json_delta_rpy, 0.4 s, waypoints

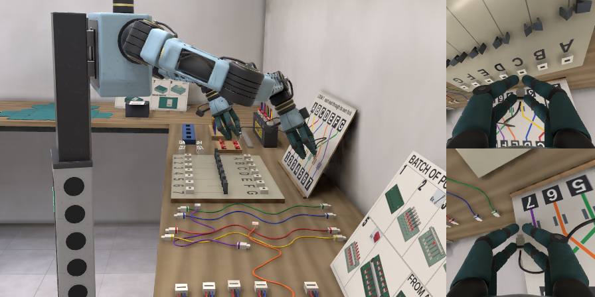R 556 -243 141, 41 -30 -86, 60 80 1, 4, tips 19 -10 131, 19 10 131, -19 12 131, -19 -13 132. L 435 72 134, 38 -29 -88, 60 80 0, 3, tips 19 9 131, 19 -10 131, -19 -13 132, -19 13 132. Base. Camera -193 -1578 509, 33 91 -24, 94 -33 3

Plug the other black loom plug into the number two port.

{"right": {"position": {"x": -0.8, "y": -0.3, "z": 0.4}, "rotation": {"roll": 0.0, "pitch": -0.1, "yaw": 0.0}, "thumb": {"thumb_x": 0.0, "thumb_y": 0.1, "thumb_z": 0.0}, "index": {"index_x": 0.0, "index_y": -0.6, "index_z": -0.1}, "middle": {"middle_x": 0.0, "middle_y": -36.2, "middle_z": -24.6}, "ring": {"ring_x": 0.0, "ring_y": 37.7, "ring_z": -24.6}}, "left": {"position": {"x": -0.7, "y": -0.3, "z": 0.4}, "rotation": {"roll": 0.1, "pitch": -0.1, "yaw": 0.0}, "thumb": {"thumb_x": 0.0, "thumb_y": -0.5, "thumb_z": 0.0}, "index": {"index_x": 0.0, "index_y": 0.2, "index_z": -0.1}, "middle": {"middle_x": 0.0, "middle_y": 31.0, "middle_z": -18.0}, "ring": {"ring_x": 0.0, "ring_y": -30.0, "ring_z": -17.0}}, "base": {"forward": -49.9, "left": 101.7, "turn_left": 11.7}}
